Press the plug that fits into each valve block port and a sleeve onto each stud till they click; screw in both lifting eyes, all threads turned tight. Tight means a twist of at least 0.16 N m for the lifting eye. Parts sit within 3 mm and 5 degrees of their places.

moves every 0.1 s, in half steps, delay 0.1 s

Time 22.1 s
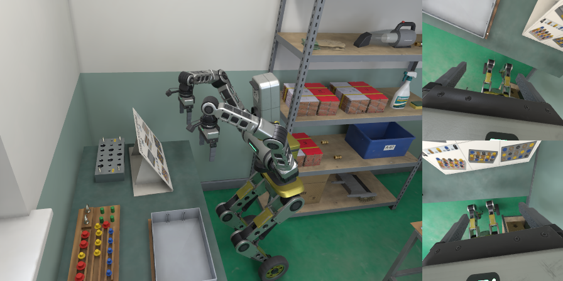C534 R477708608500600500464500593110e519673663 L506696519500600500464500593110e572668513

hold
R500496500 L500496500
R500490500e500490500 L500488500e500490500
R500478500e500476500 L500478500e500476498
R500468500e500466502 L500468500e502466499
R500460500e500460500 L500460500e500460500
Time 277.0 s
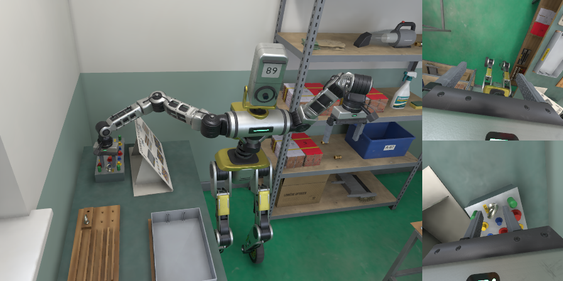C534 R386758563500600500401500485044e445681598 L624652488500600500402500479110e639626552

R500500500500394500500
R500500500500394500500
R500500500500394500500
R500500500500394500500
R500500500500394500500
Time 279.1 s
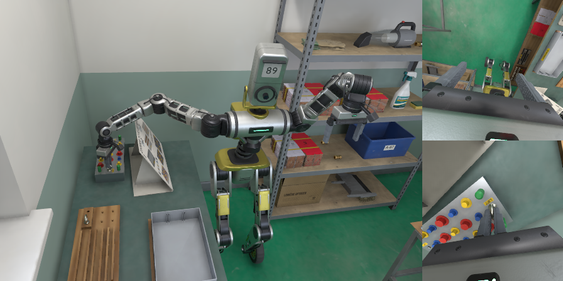C534 R386758562500600500474500404008e446684599 L624652488500600500402500479110e639626552

R500500502500606500500
R500500502500606500500
R500500502500608498500
R500500502500608498500
R500500502500606500500
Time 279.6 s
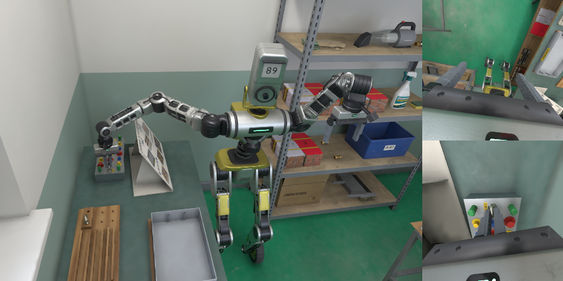C534 R386758562500600500408500460008e445682598 L624652488500600500402500479110e639626552

R500500502500606500500
R501500502500606500500e498478491
R501500502500606500500
R501500502500606498500
R501500502500606498500
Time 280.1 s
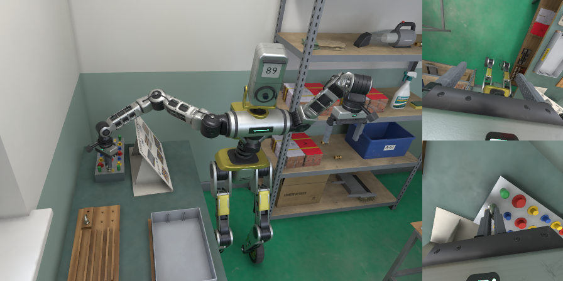C534 R386758562500600500417500555008e445677597 L624652488500600500402500479110e639626552

R501500502500606500500
R501500502500606500500
R501500502500606498500
R502500500500606498500
R502498500500606500500
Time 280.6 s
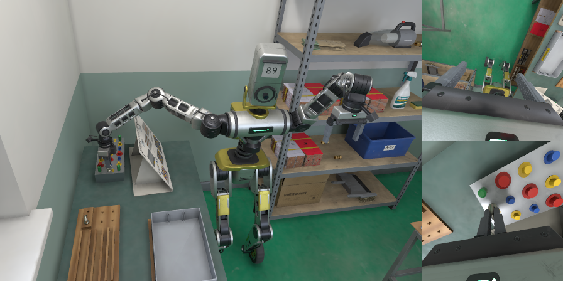C534 R386758562500600500511500599008e444674594 L624652488500600500402500479110e639626552

R502498500500606500500
R502498500500606498500
R502498500500604498500
R502498500500604500500
R502498500500606500500e497476477
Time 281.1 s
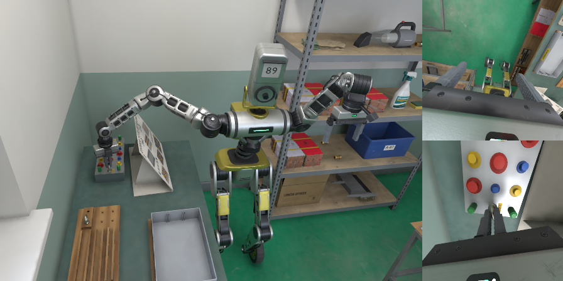C534 R386758563500600500589500545008e444669590 L624652488500600500402500479110e639626552

R500498500500606500500
R500498500500604500500
R500498500500604500500
R500498500500582500500
R500498500500540500500
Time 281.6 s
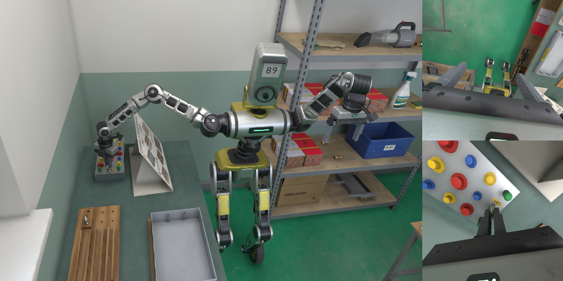C534 R386758563500600500591500458008e443664584 L624652488500600500402500479110e639625552

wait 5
R500496500
hold
hold
hold
R500496500500500500536
hold
